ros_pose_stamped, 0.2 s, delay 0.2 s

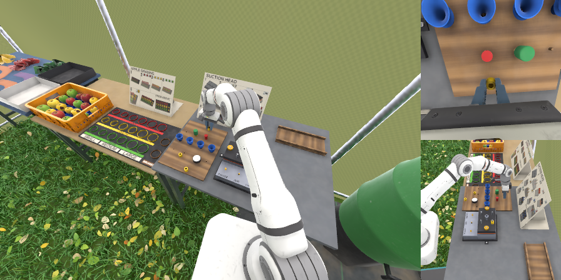R 640 375 57, 0 0 -100, 12 99 0, 17. Base. Camera -2 173 737, 62 19 -77, 29 -96 0
pose: {position: {x: 0.6403, y: 0.3753, z: 0.0566}, orientation: {x: 0.059, y: 0.998, z: 0.001, w: 0.000}}
gripper: {position: 0.0172}
base: {forward: 0.0000, left: 0.0000, turn_left: 0.000}

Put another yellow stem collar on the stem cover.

pose: {position: {x: 0.5970, y: 0.2976, z: 0.1062}, orientation: {x: 0.059, y: 0.998, z: 0.000, w: 0.000}}
gripper: {position: 0.0000}
